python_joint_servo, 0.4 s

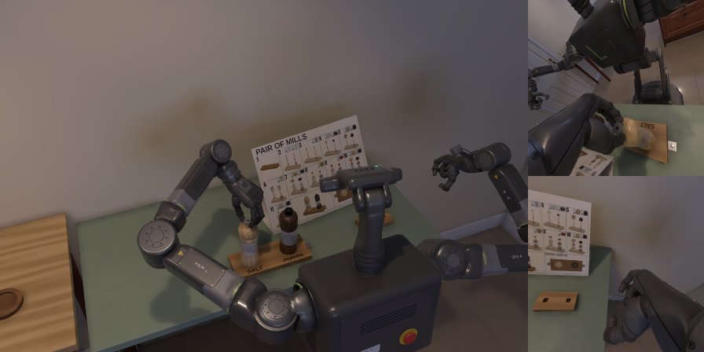R joints 146 110 -105 115 -89 81 -147, 371 -472 175, 12 38 -92, 95 -30 0, 29, tips 16 17 107, 16 77 107, 6 43 74, -10 40 66, -21 40 59. L joints 110 40 -84 88 138 -103 -83, 419 156 194, 0 0 -100, 79 61 -1, 17, tips 15 -30 124, 24 -62 126, 6 -62 126, -10 -43 56, -22 -42 51. Torso joints 199. Base. Camera -531 452 1164, 73 -27 -63, -36 -93 -2
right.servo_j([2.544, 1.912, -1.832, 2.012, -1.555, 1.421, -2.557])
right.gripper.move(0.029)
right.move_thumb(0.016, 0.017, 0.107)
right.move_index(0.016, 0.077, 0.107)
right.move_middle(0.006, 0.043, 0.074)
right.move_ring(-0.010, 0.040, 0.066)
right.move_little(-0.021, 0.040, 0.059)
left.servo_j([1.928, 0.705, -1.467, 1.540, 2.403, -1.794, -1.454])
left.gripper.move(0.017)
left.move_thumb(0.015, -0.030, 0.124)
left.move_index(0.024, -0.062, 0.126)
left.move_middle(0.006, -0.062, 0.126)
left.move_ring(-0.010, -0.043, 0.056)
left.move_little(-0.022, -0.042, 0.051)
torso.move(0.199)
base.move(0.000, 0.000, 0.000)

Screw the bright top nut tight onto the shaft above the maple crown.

right.servo_j([2.544, 1.913, -1.831, 2.013, -1.556, 1.421, -2.556])
right.move_thumb(0.016, 0.016, 0.107)
right.move_middle(0.006, 0.043, 0.073)
left.servo_j([1.961, 0.823, -1.495, 1.653, 2.379, -1.575, -1.168])
left.gripper.move(0.024)
left.move_thumb(0.014, -0.025, 0.125)
left.move_index(0.024, -0.067, 0.126)
left.move_middle(0.006, -0.068, 0.126)
left.move_ring(-0.010, -0.041, 0.056)
left.move_little(-0.022, -0.040, 0.051)
